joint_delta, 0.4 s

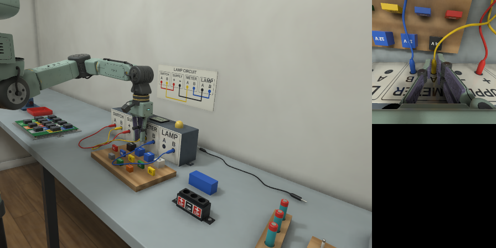R joints -17 102 86 115 -102 -88 -87, 558 -294 67, 2 -1 -100, 19 98 -1, 11. Torso joints 618. Base. Camera -147 -867 392, 85 45 -27, 49 -87 9

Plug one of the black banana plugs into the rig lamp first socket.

R500500500500500500500515 B500500500
